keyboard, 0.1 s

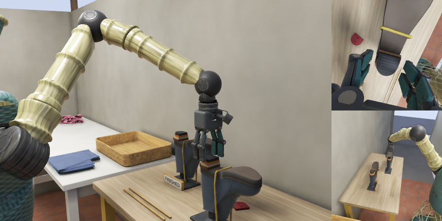R 133 322 1001, 0 100 0, -82 0 -57, 67. Base. Camera 566, -1 17 99, 100 3 0

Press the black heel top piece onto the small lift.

> r1 z40
